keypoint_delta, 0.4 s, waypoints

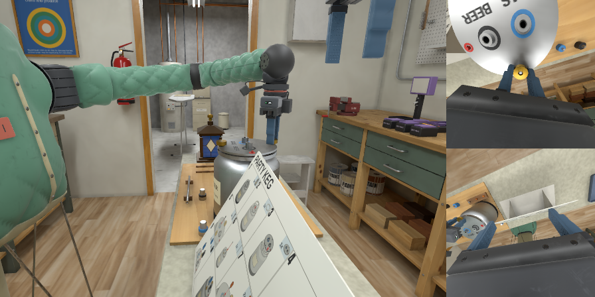R 176 -34 374, 0 100 0, -2 0 -100, 110. L 142 169 700, 0 100 0, 46 0 89, 28. Base. Camera 1189, 0 27 96, 100 -1 0

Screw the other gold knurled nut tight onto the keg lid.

R500500500500500501500500501 L500501500498499460503499538 B500500500
